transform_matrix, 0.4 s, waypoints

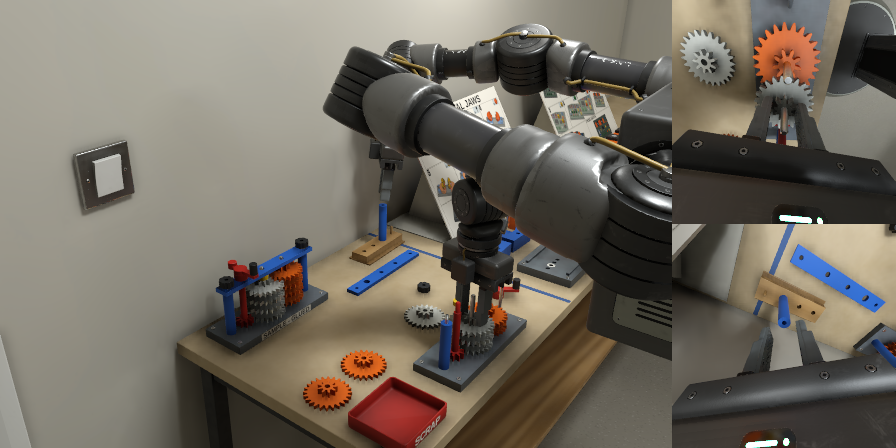R 713 -224 936, 9 7 -99, -64 77 0, 31. L 367 2 876, 0 0 -100, -99 17 0, 30. Base. Camera -69 867 1487, 58 -69 -42, -77 -64 -2
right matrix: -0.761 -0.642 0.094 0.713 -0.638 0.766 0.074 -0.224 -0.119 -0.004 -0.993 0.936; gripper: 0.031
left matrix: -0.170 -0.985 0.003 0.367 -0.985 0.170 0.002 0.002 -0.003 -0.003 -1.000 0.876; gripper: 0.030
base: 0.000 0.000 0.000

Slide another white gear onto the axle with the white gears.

right matrix: -0.761 -0.642 0.093 0.715 -0.638 0.766 0.074 -0.223 -0.119 -0.003 -0.993 0.903
left matrix: -0.170 -0.985 0.002 0.367 -0.985 0.170 0.002 0.002 -0.003 -0.002 -1.000 0.894; gripper: 0.041
